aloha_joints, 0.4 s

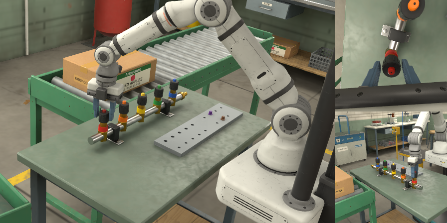R joints -23 41 89 0 50 -91, 609 238 119, 0 0 -100, -91 -42 0, 43. Torso joints 520. Base. Camera -378 1245 866, 52 -73 -45, -77 -63 12
[-0.409, 0.710, 1.553, -0.002, 0.880, -1.590, 0.39, 0.520, 0.000, 0.000, 0.000]

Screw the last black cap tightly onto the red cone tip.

[-0.410, 0.710, 1.553, -0.002, 0.880, -2.260, 0.39, 0.520, 0.000, 0.000, 0.000]
